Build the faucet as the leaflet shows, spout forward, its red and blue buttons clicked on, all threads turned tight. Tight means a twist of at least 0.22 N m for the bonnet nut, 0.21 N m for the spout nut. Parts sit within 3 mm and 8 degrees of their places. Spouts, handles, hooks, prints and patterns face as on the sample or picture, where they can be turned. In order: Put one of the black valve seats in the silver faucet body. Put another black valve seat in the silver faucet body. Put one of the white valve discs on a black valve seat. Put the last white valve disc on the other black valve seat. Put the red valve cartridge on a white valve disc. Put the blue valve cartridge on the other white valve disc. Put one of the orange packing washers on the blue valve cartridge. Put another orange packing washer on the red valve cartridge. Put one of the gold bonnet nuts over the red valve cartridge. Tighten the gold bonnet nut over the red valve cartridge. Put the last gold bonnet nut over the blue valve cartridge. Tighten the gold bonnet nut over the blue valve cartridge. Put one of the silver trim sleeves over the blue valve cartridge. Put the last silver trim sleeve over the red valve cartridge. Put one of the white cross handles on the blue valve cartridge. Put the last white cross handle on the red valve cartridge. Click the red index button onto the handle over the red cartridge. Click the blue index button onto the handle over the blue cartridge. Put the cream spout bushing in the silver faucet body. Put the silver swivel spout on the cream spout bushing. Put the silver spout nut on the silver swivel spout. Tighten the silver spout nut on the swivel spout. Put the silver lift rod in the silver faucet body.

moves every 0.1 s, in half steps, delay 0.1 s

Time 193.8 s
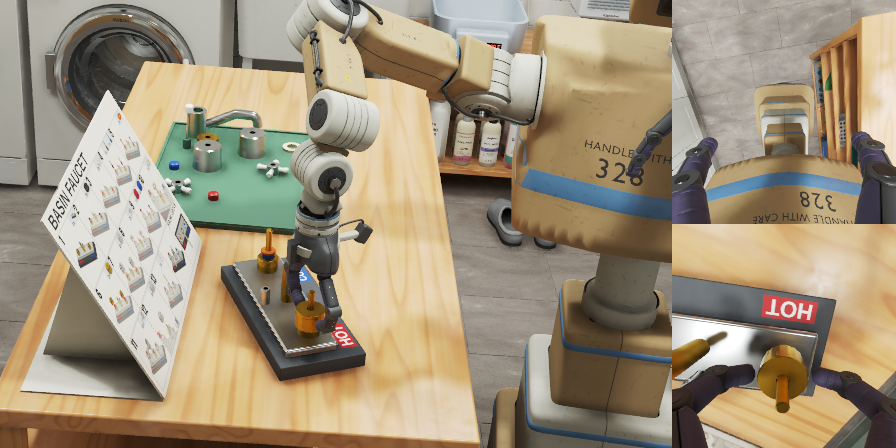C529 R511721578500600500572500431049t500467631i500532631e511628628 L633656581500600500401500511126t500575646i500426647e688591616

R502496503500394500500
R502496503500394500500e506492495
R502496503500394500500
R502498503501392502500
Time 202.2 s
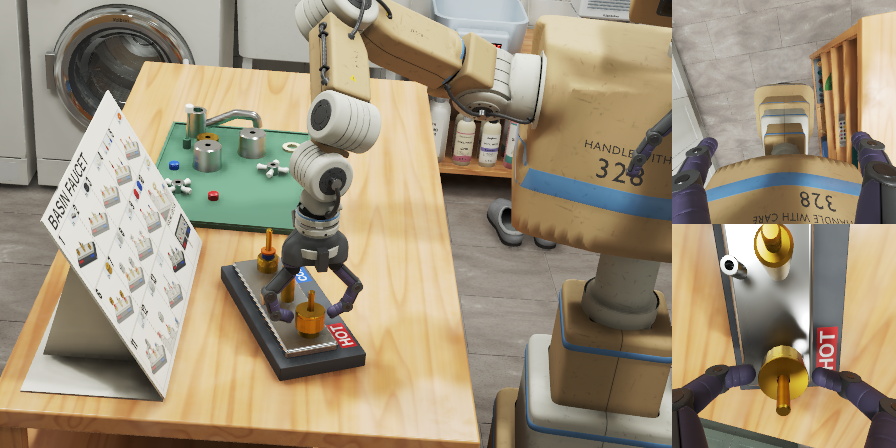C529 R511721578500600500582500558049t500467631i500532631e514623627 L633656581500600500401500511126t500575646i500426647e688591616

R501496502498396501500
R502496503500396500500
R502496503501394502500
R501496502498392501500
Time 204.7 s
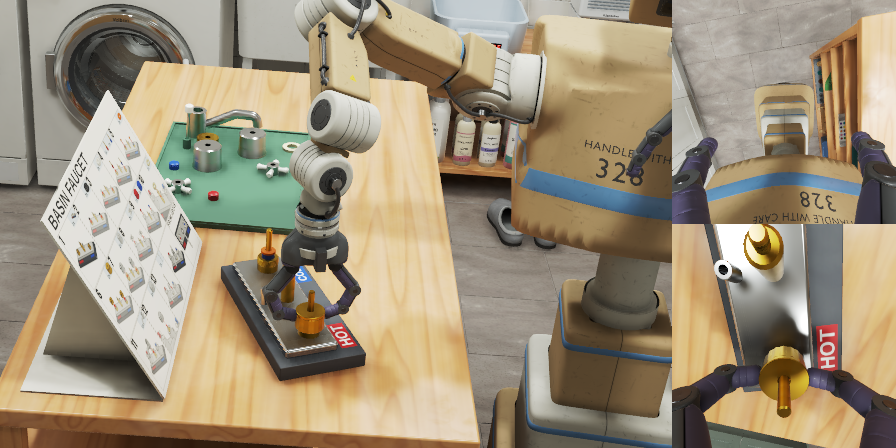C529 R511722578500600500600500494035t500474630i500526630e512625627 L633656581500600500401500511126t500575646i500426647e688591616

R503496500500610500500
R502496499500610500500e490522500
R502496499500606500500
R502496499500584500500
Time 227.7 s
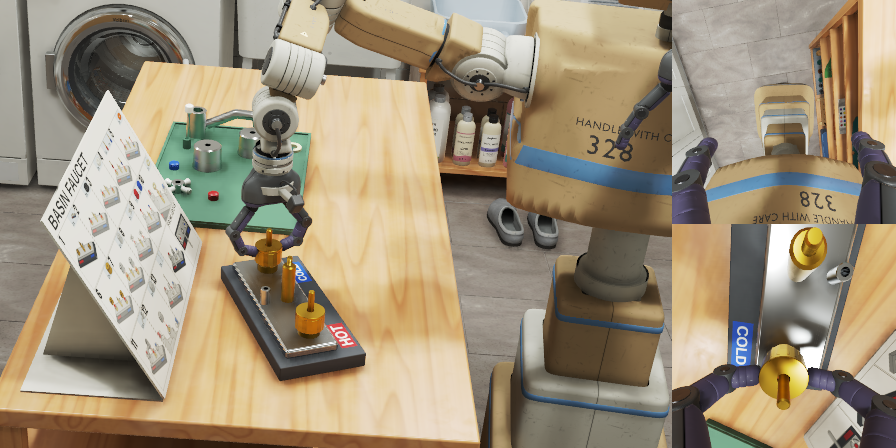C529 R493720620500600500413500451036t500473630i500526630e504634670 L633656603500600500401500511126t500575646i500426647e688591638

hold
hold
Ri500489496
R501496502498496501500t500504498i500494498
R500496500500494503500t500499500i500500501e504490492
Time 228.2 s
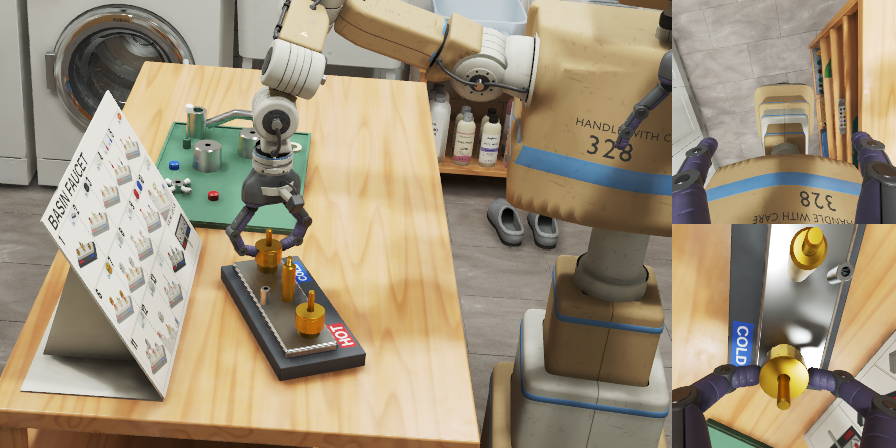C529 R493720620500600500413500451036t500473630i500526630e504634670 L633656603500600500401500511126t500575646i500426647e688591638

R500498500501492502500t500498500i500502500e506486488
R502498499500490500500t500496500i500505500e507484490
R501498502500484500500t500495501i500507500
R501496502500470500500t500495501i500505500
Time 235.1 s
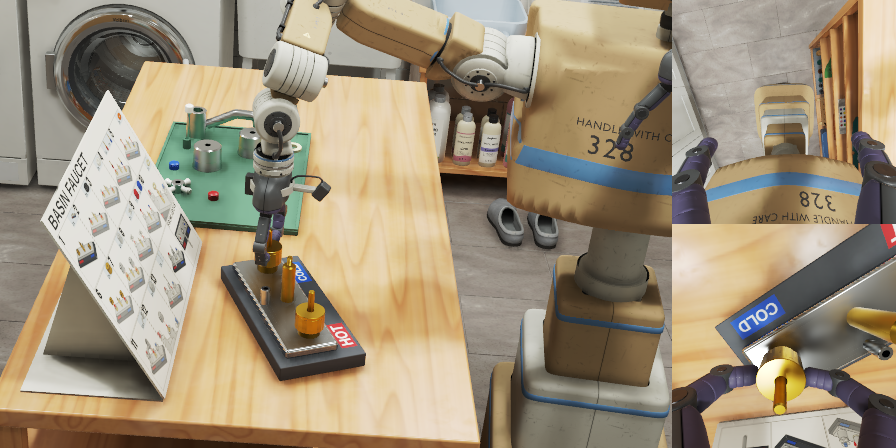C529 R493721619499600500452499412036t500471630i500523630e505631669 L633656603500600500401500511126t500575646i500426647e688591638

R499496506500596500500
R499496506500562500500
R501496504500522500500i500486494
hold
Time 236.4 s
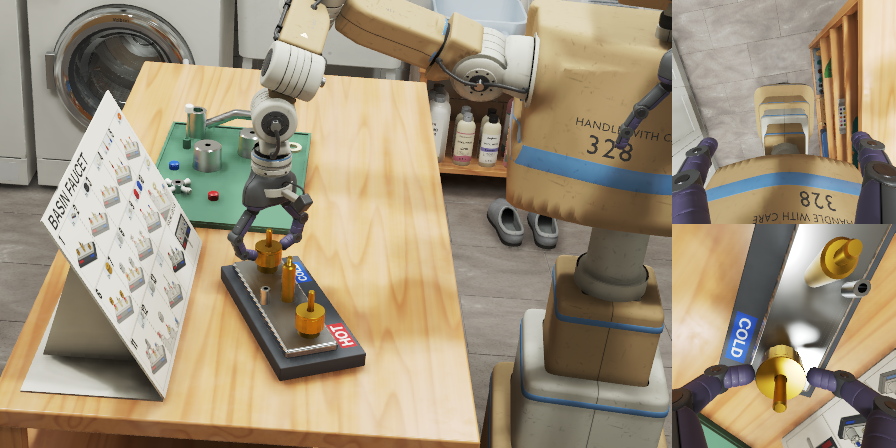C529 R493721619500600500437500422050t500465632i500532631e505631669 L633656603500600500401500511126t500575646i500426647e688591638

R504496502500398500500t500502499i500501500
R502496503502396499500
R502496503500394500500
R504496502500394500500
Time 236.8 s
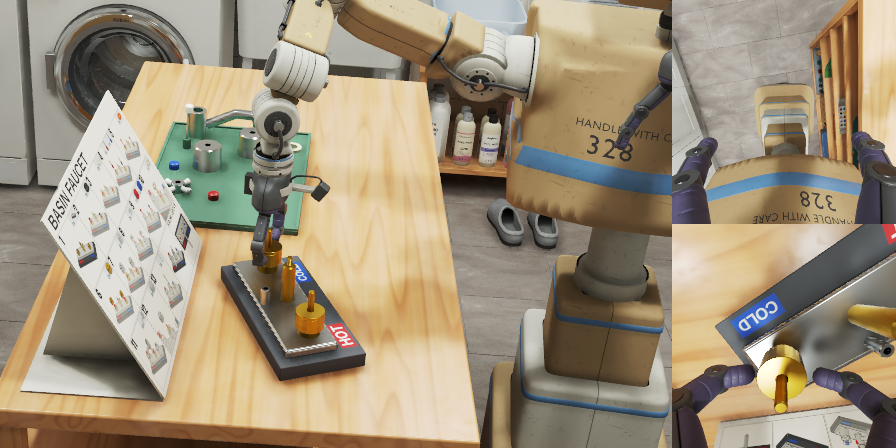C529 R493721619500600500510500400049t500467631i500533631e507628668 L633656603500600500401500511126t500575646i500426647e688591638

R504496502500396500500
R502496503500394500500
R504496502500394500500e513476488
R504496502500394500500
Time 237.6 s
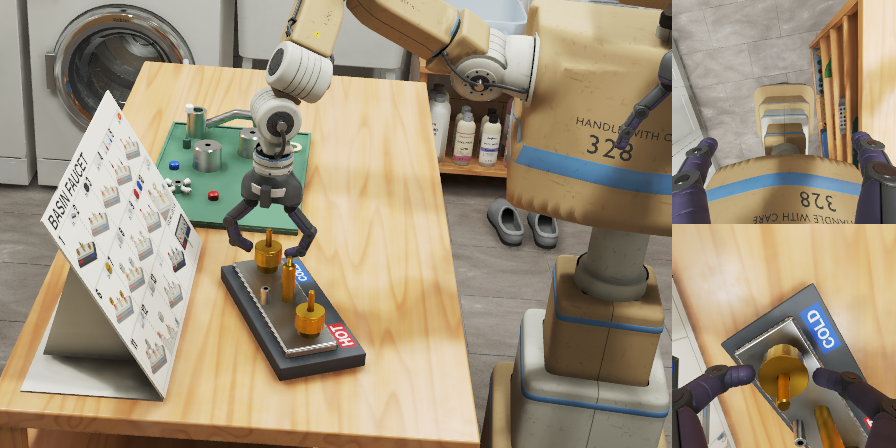C529 R493721619500600500600500499049t500467631i500533631e512619664 L633656603500600500401500511126t500575646i500426647e688591638

R502496503500396500500
R502496503501396502500
R501496502500396500500
R500496503500396500500e517484480
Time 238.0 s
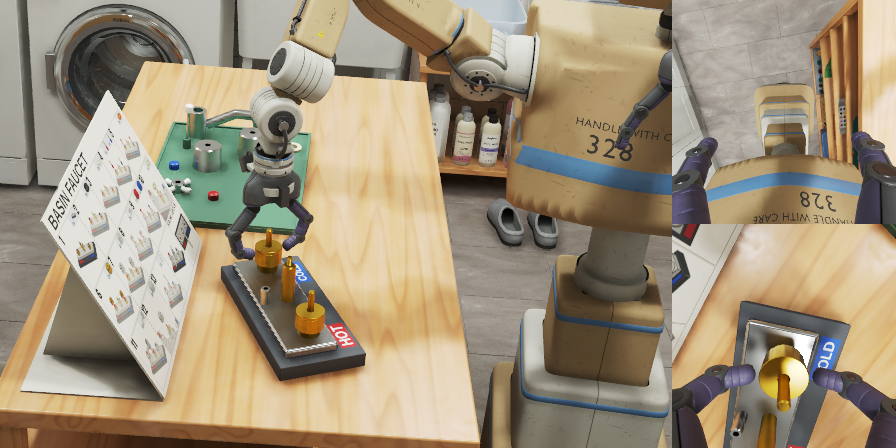C529 R493721620500600500572500569049t500467631i500533631e514616661 L633656603500600500401500511126t500575646i500426647e688591638

R500496503500396500500
R502496503500396500500e510492487
R501496502498396501500
R501498502498396501500e500502497
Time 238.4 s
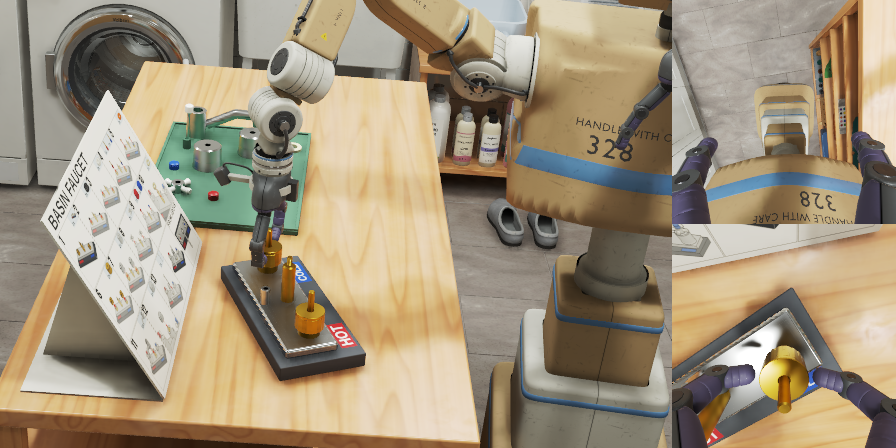C529 R493721620500600500492500600049t500467631i500533631e518613658 L633656603500600500401500511126t500575646i500426647e688591638

R501496502500398500500e496504498
R501496502500394500500e494506499
R501496502500396500500e498504497
R503498500500394500500e498504497
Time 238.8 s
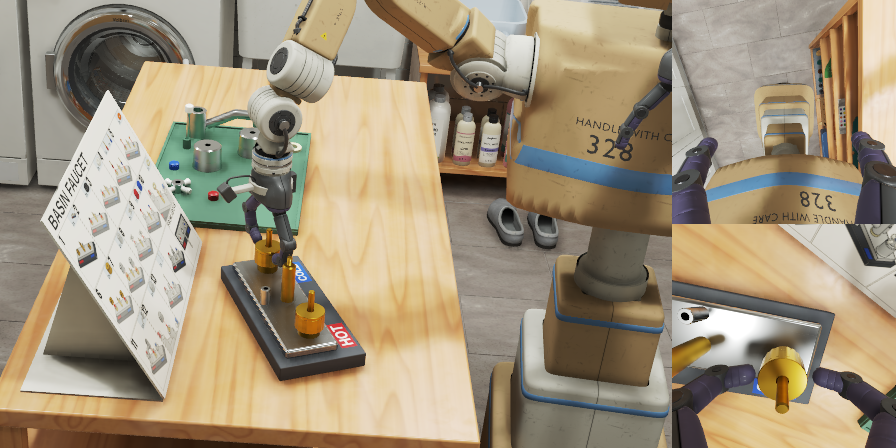C529 R493721620500600500425500566049t500467631i500533631e517613658 L633656603500600500401500511126t500575646i500426647e688591638

R503496500500394500500
R501496502500402500500
R502496503500438500500
R504496502498478501500
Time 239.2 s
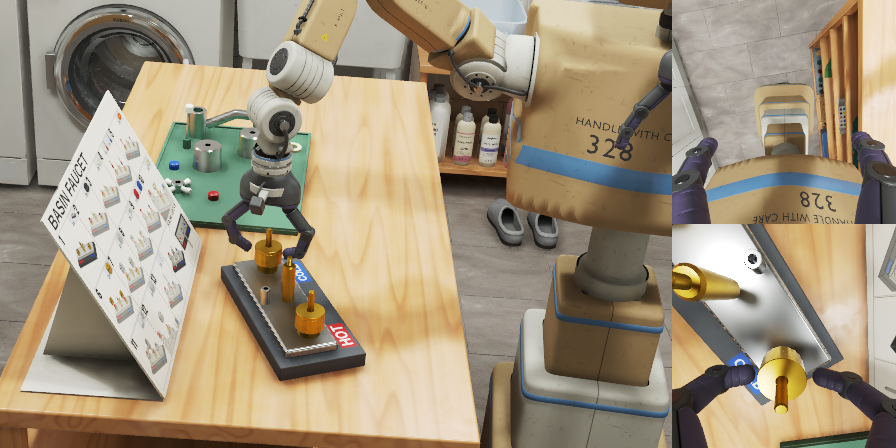C529 R493721619500600500400500510049t500467631i500533631e519612656 L633656603500600500401500511126t500575646i500426647e688591638

R503496500498496501500
R501496502
hold
Rt500505500i500494500
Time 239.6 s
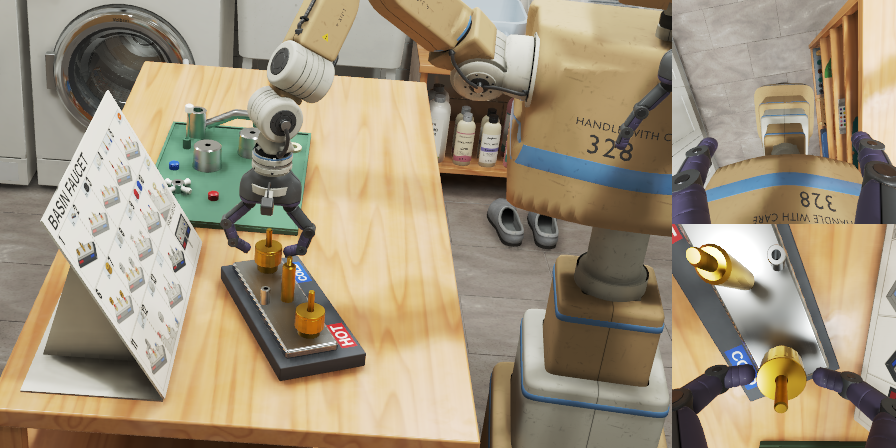C529 R493721619500600500400500505049t500467631i500533631e519612656 L633656603500600500401500511126t500575646i500426647e688591638

R504496502500502500500
R504496502500504500500
R501496502500508500500t500497501i500495500
R501496502500510500500i500495500
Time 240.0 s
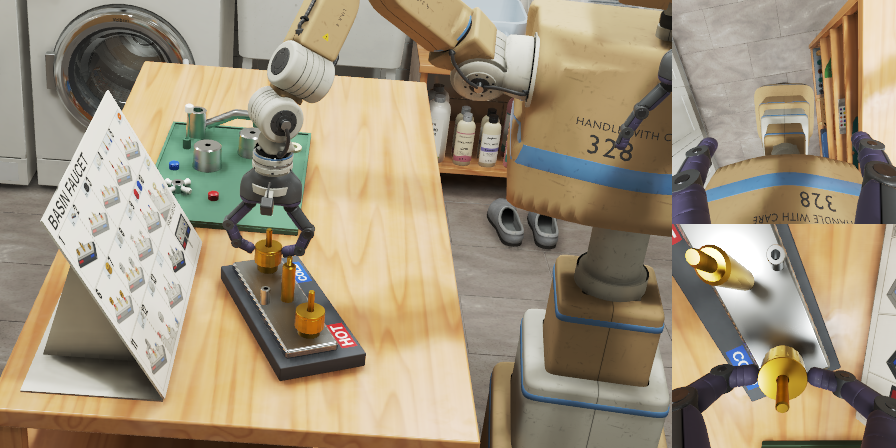C529 R493721619500600500400500508040t500470631i500527631e519612656 L633656603500600500401500511126t500575646i500426647e688591638

R501498502500518500500t500497500i500495500
R502498503500530500500t500500499i500498499
R504496502500558500500t500504498i500494497
R504496502500588500500t500507498i500490495
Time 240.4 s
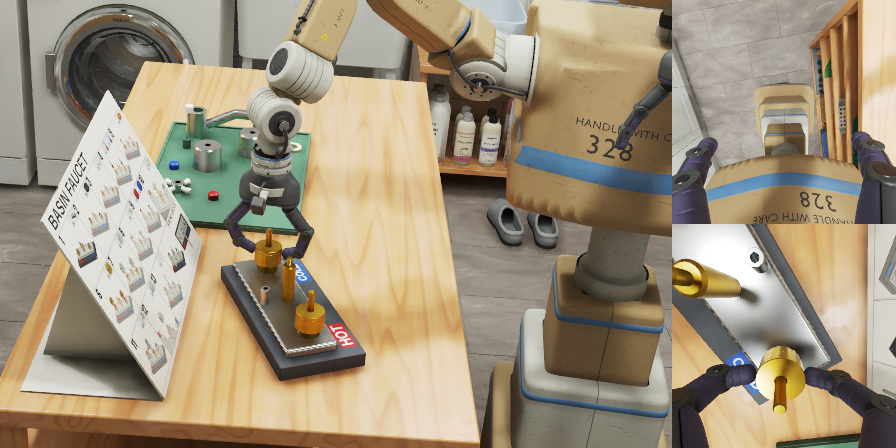C529 R493721619500600500406500533039t500469630i500524631e518613658 L633656603500600500401500511126t500575646i500426647e688591638

R505496504500602500500t500507498i500488494
R505496504500604500500t500508497i500485494
R505496504500606500500
R506496501500606500500
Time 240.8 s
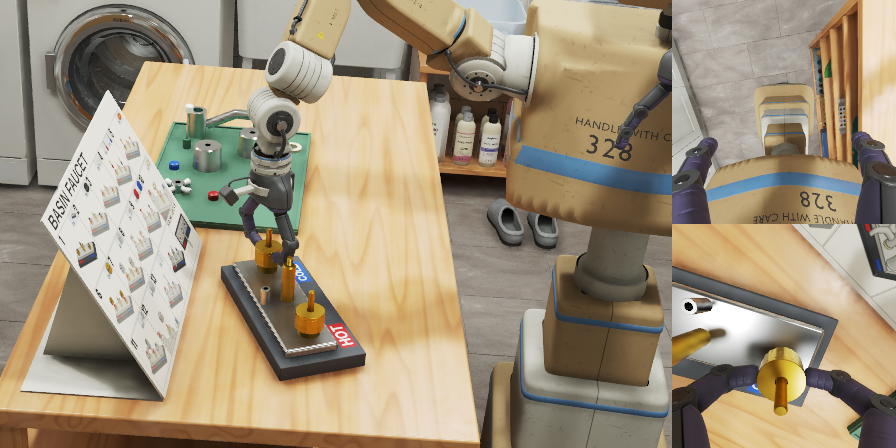C529 R493721620500600500465500593036t500471630i500524630e514616661 L633656603500600500401500511126t500575646i500426647e688591638

R506496501498604501500
R506496501498604501500
R506496498500606500500
R506496498500606500500
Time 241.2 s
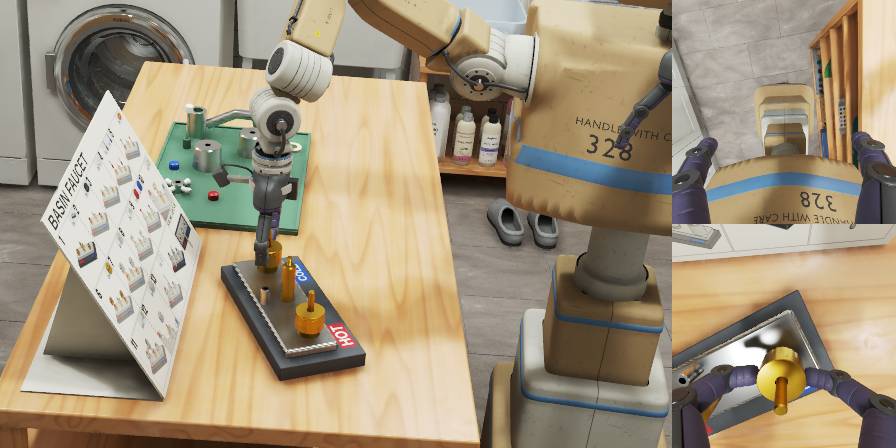C529 R493721620500600500541500591036t500471630i500524630e511620665 L633656603500600500401500511126t500575646i500426647e688591638

R505496496500604500500
R503496498498604501500
R502496496498604501500
R502496496500604500500
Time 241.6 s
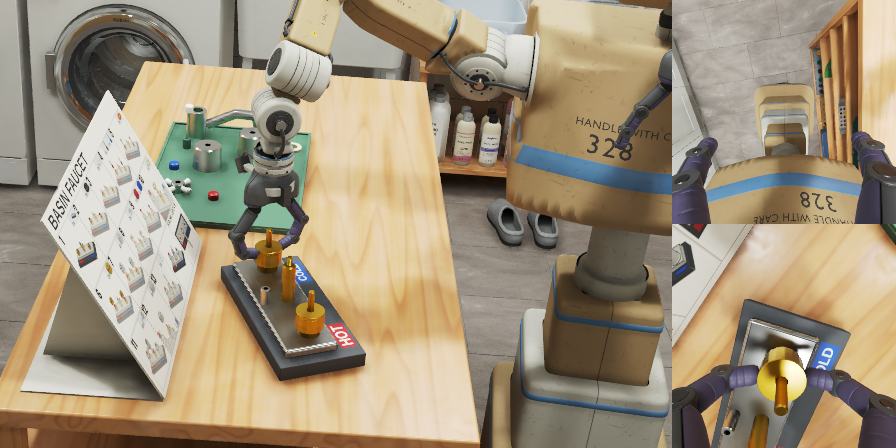C529 R493721620500600500588500547036t500471630i500524630e508624667 L633656603500600500401500511126t500575646i500426647e688591638

R502496496500606500500
R499496496498604501500
R499496496498606501500
R499496498500604500500
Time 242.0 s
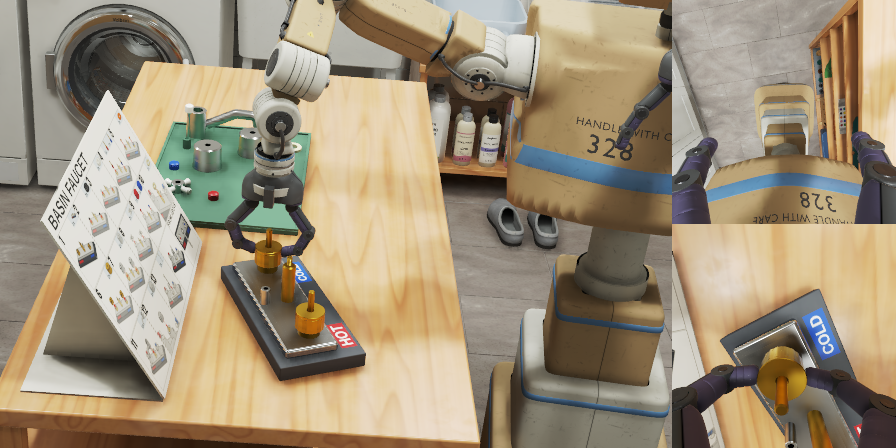C529 R494721620500600500592500461036t500472630i500524630e506629668 L633656603500600500401500511126t500575646i500426647e688591638

R499496498500604500500
R497496500501606502500
R497496500500604500500e501500494
R498496501498606501500
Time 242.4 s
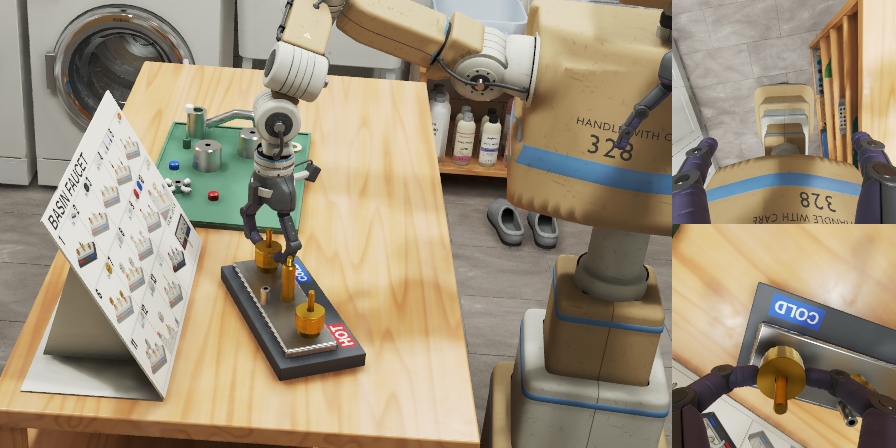C529 R494721619500600500547500412035t500471630i500523630e505631668 L633656603500600500401500511126t500575646i500426647e688591638

R498496501498604501500e500500497
R497496502500606500500
R498496504500604500500e501500494
R498496504500606500500e504494495
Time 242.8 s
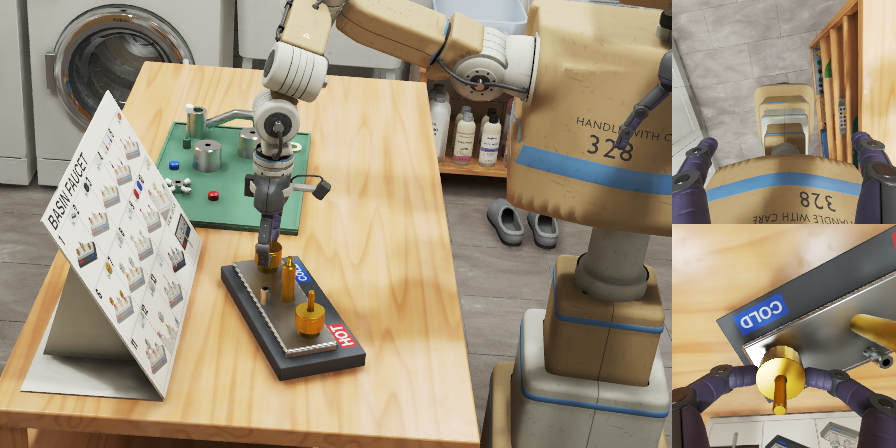C529 R493721619500600500463500407035t500471630i500523630e505632669 L633656603500600500401500511126t500575646i500426647e688591638

R500496503500608500500
R501496504500600500500
R501496504500560500500
hold
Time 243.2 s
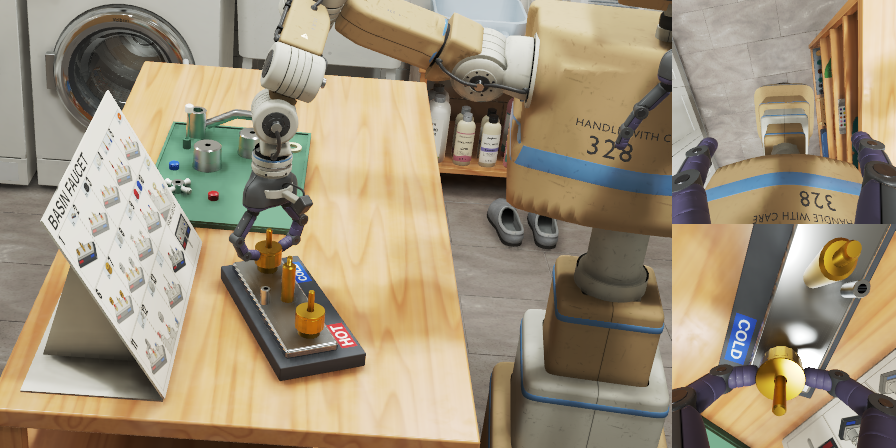C529 R493721619500600500419500442035t500471630i500523630e505633669 L633656603500600500401500511126t500575646i500426647e688591638

hold
R502496503498500501500
hold
R502496503500500500500t500506498i500488495
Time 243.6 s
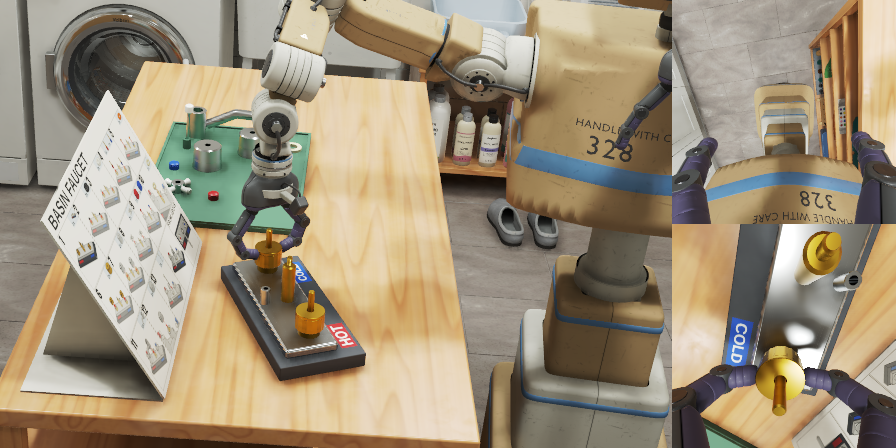C529 R493721619500600499418499443035t500471630i500523630e504633669 L633656603500600500401500511126t500575646i500426647e688591638

Ri500489496
Ri500488495
Rt500505498i500490496
R502496503500498500500t500502500i500496499
R502496503500496500500t500499500i500501500
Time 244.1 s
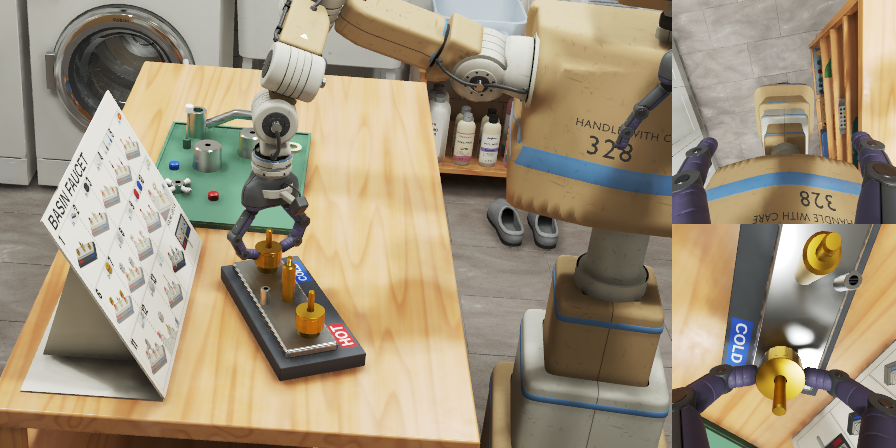C529 R493721619500600500418500443036t500470630i500523631e505633669 L633656603500600500401500511126t500575646i500426647e688591638

R502496503500494500500t500497500i500503500
R502496503498490501500t500495501i500505500
R502496503498482501500t500494503i500509500
R504496502500470500500t500499500
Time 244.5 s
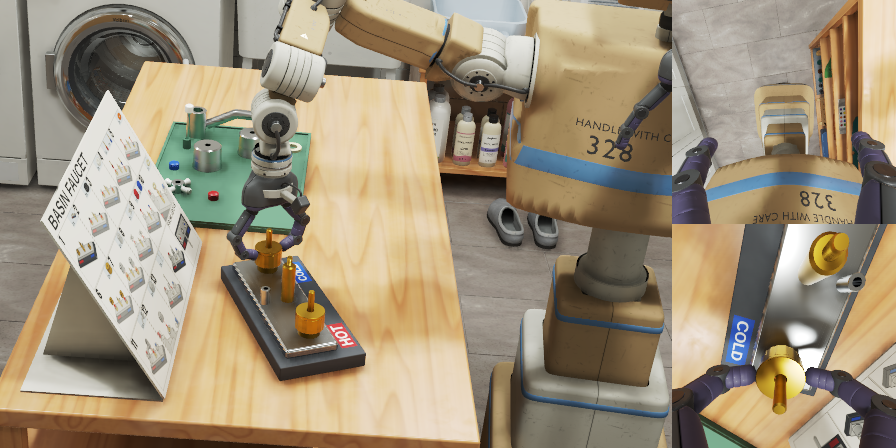C529 R493721619500600500422499437044t500466631i500527631e505633669 L633656603500600500401500511126t500575646i500426647e688591638

R504496502500442500500i500504500
R501496502500414500500
R503496500500402500500t500501500
R504498502501400502500t500501500
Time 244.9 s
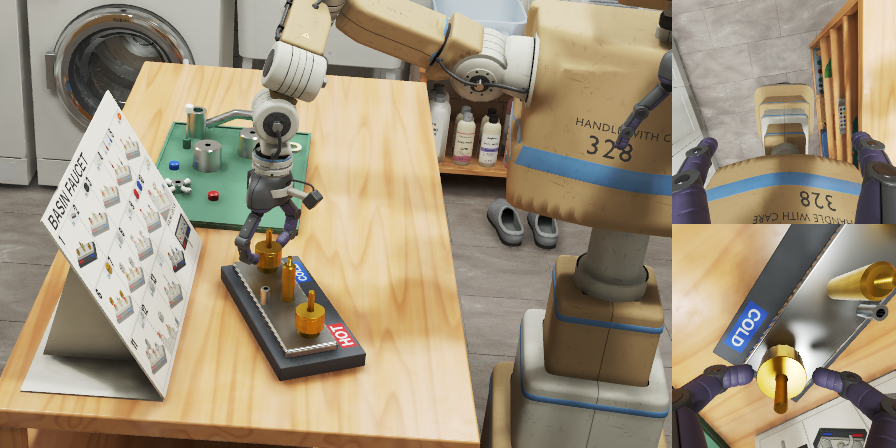C529 R493721619500600500461500408050t500466630i500532631e506630668 L633656603500600500401500511126t500575646i500426647e688591638

R504496502500398500500
R504496505500398500500
R502496503500398500500e512476489
R504496502500398500500
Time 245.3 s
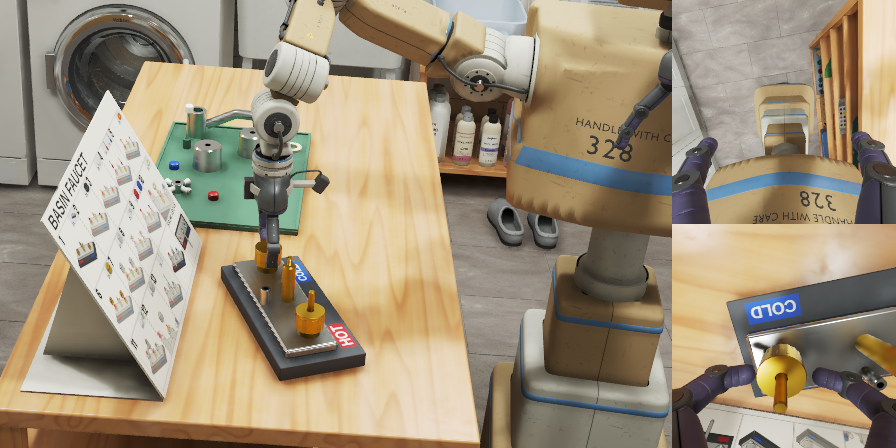C529 R493721619500600500535500406049t500467630i500532631e508626667 L633656603500600500401500511126t500575646i500426647e688591638

R504496502500396500500
R502496503500398500500
R502496503500396500500
R504496505500398500500
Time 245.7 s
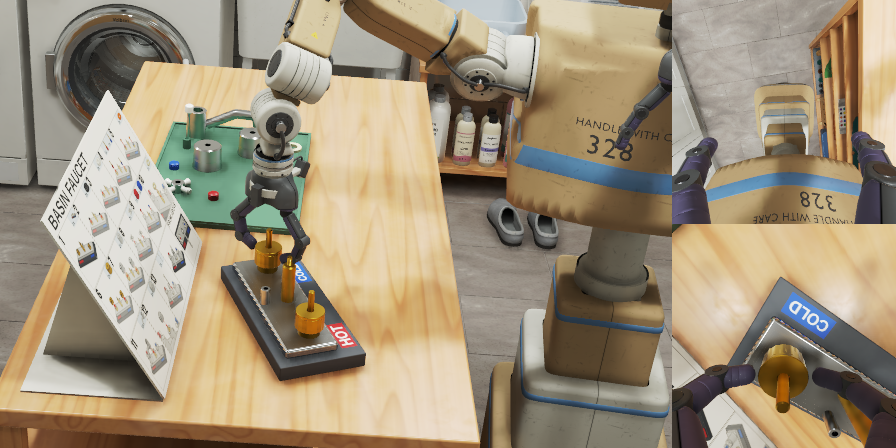C529 R493721619500600500590500457049t500467630i500532631e510622665 L633656603500600500401500511126t500575646i500426647e688591638

R502496503498398501500
R501496502498400501500
R502496503500398500500
R502496503501396502500
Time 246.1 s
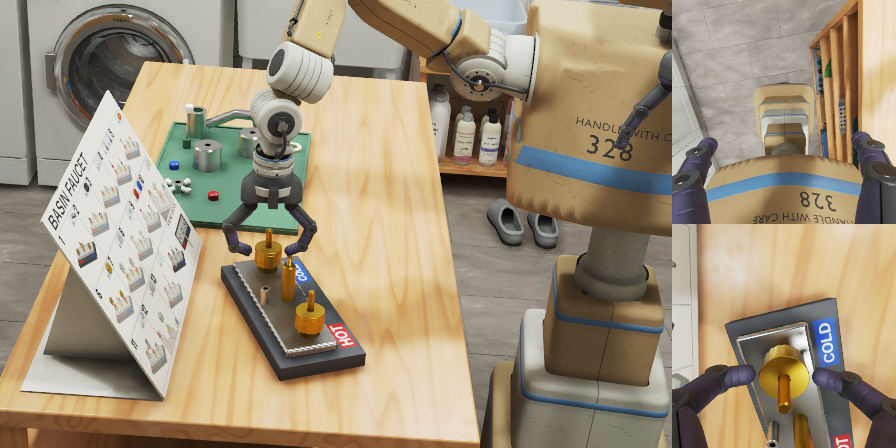C529 R493721619500600500595500532049t500467630i500532631e513618663 L633656603500600500401500511126t500575646i500426647e688591638

R502496503500398500500e517482480
R502496503500398500500
R501496502500398500500
R500496503500398500500
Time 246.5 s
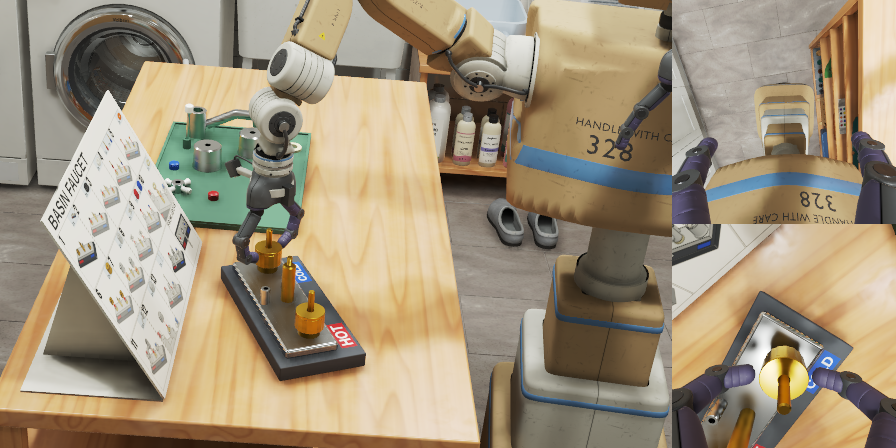C529 R493721620500600500537500593049t500467630i500532631e516614659 L633656603500600500401500511126t500575646i500426647e688591638

R500496503498400501500e504498492
R501496502498404501500
R501498502500440500500
hold
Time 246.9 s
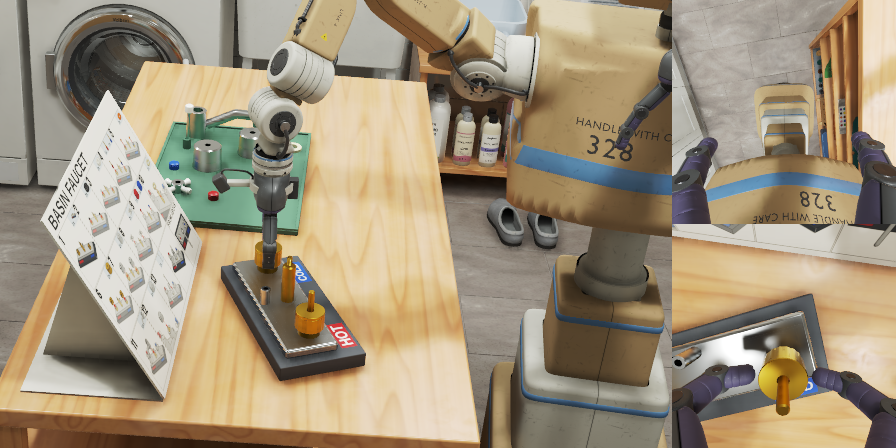C529 R493721620500600500475500597049t500467630i500532631e518613657 L633656603500600500401500511126t500575646i500426647e688591638

R502496503
hold
Rt500505500i500495500
R503496500500502500500
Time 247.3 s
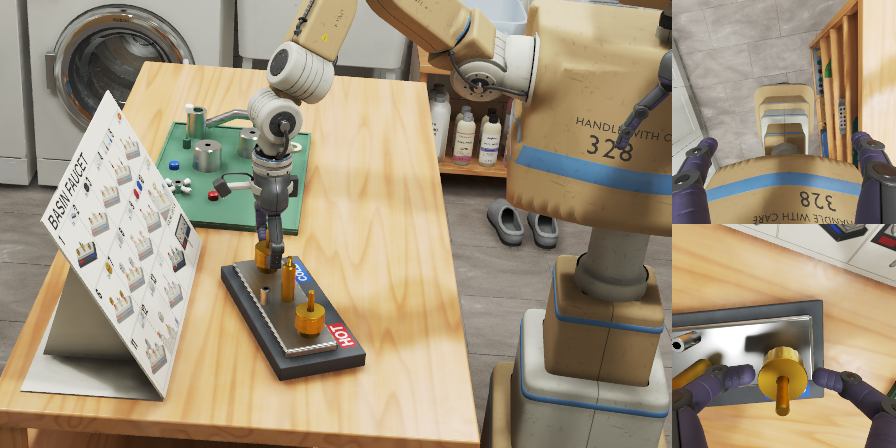C529 R493721620500600500474500597049t500467630i500532631e518613657 L633656603500600500401500511126t500575646i500426647e688591638

R503496500500504500500
R502498503500506500500t500507500i500495500
R502498503498510501500i500495500
R502496503498518501500t500500499i500498500
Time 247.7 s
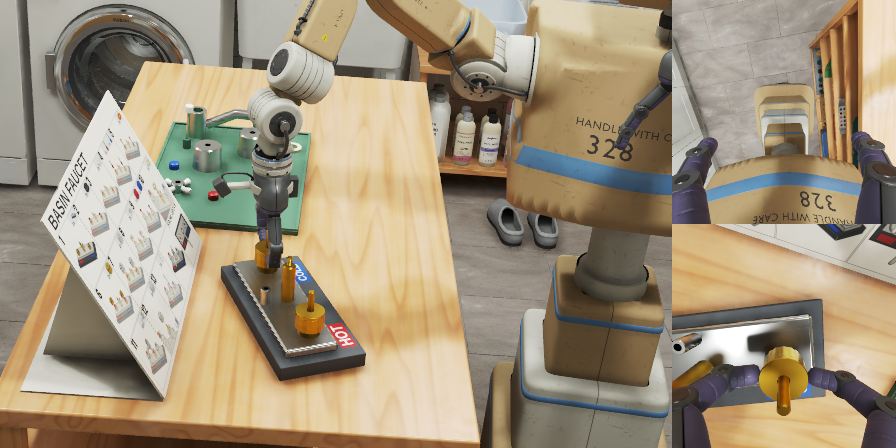C529 R493721620500600500477500597037t500473631i500527631e518613658 L633656603500600500401500511126t500575646i500426647e688591638

R502496503500530500500t500503497i500493497
R502498503500560500500t500508496i500487494
R504496502500588500500t500513494i500483491
R503496500500602500500t500512495i500484492
